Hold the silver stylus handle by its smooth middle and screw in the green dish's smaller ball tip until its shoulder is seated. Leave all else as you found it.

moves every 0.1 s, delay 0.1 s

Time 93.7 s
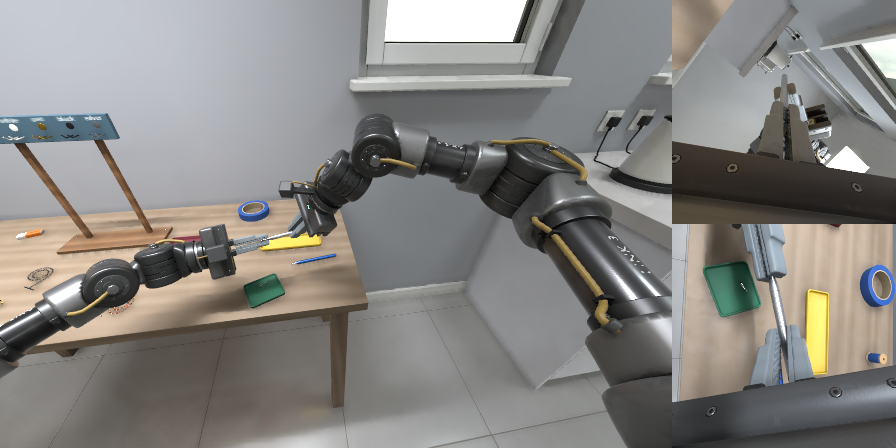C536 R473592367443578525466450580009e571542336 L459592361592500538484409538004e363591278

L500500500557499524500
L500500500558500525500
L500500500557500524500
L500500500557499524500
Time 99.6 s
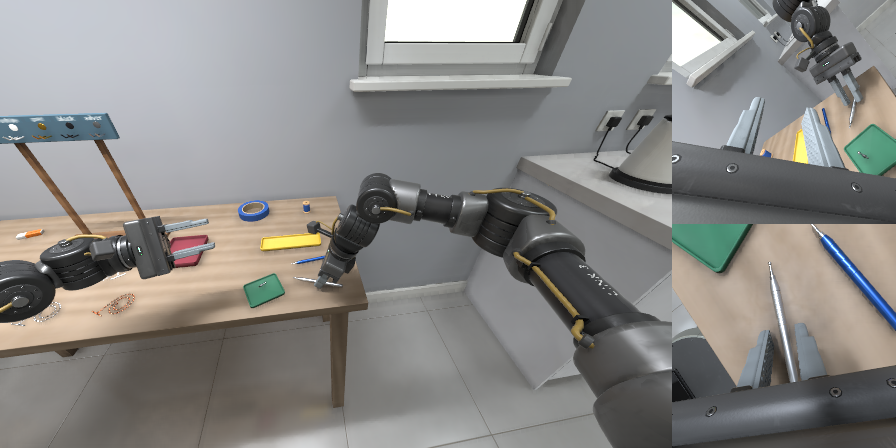C536 R488628360458590509522500598024e575563337 L434580351592500539519588456040e347567262

R508456499e506464498
R510448498500500499510e509454497
R511447497e509450494
R509455497e510455492
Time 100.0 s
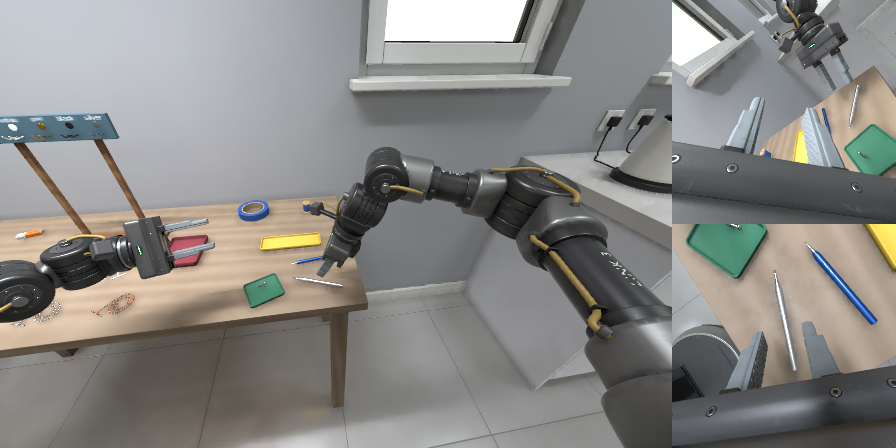C536 R491613360459591510522499598038e578551336 L434580351592500539519588456040e347567262

R507468498
R504482499
R502492500
R501499500500500500503
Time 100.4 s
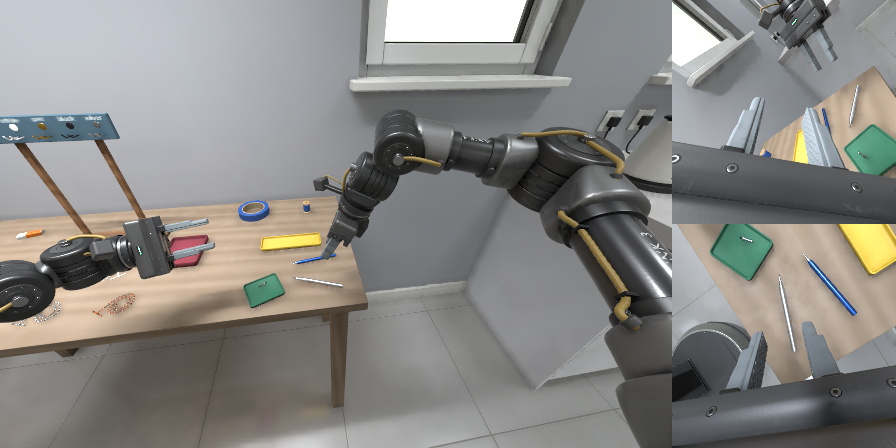C536 R494599359459591510522499598038e580538334 L434580351592500539519588456040e347567262

R500500500 L500500500
hold
hold
hold
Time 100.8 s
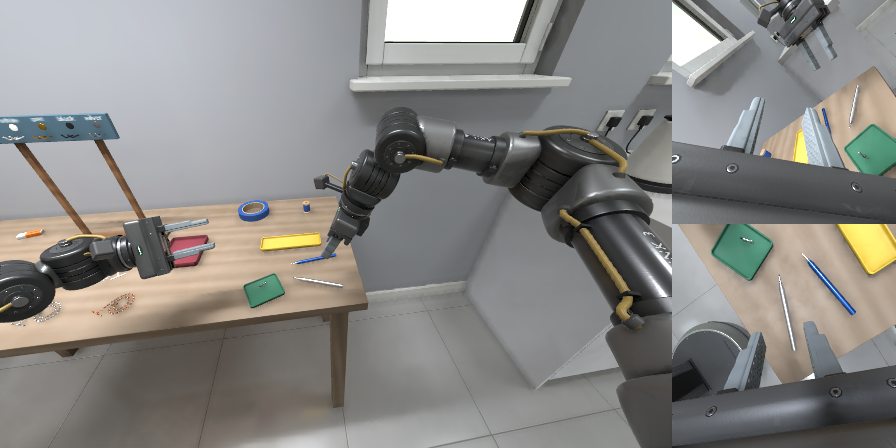C536 R494599359459591510522499598041e580538334 L434580351592500539519588456040e347567262

hold
hold
hold
hold
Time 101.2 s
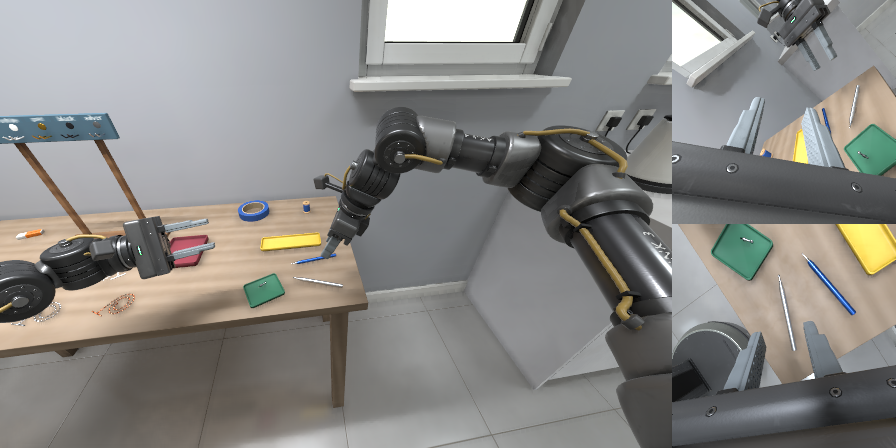C536 R494599359459591510522499598041e580538334 L434580351592500539519588456040e347567262

hold
hold
hold
hold
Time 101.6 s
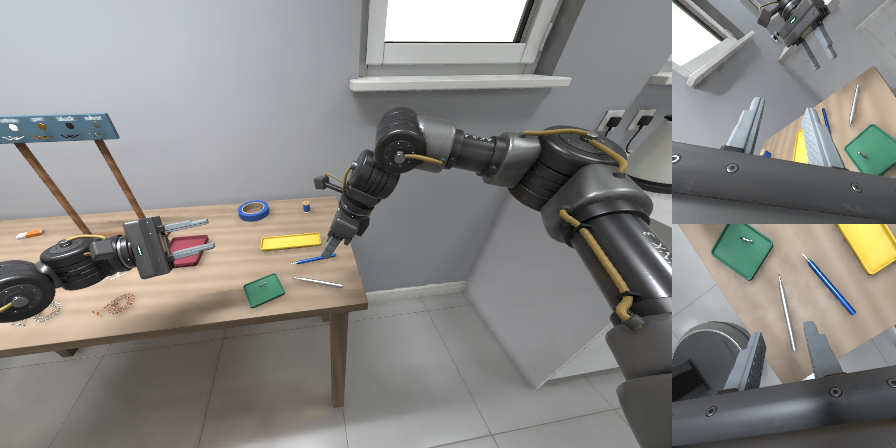C536 R494599359459591510522499598041e580538334 L434580351592500539519588456040e347567262

done
